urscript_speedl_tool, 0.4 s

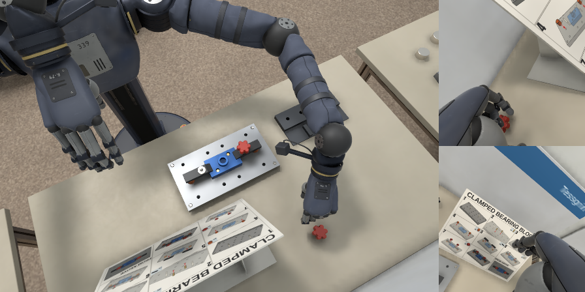R -213 421 222, 0 100 0, 36 0 -93, 96, tips 15 -12 123, 21 106 124, 4 106 125, -13 107 122, -28 104 102. L 183 750 158, -1 100 1, 12 -1 99, 31, tips 15 -15 124, 15 -78 126, 7 -43 74, -10 -40 66, -22 -39 60. Base. Camera 825, -5 91 41, 100 5 0

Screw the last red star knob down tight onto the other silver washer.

speedl(in_tool([0.000, 0.000, 0.000, 0.00, 0.00, 0.00]), a=5) # right
rq_move(0) # right
set_thumb([0.000, 0.000, 0.000]) # right
set_index([0.000, 0.000, 0.000]) # right
set_middle([0.000, 0.000, 0.000]) # right
set_ring([0.000, 0.000, 0.000]) # right
set_little([0.000, 0.000, 0.000]) # right
speedl(in_tool([-0.106, -0.102, 0.034, -0.01, -0.01, -0.55]), a=5) # left
rq_move(174) # left
set_thumb([0.000, 0.000, 0.000]) # left
set_index([0.000, 0.000, 0.000]) # left
set_middle([0.000, 0.000, 0.000]) # left
set_ring([0.000, 0.000, 0.000]) # left
set_little([0.000, 0.000, 0.000]) # left
set_base([0.000, 0.000, 0.000])
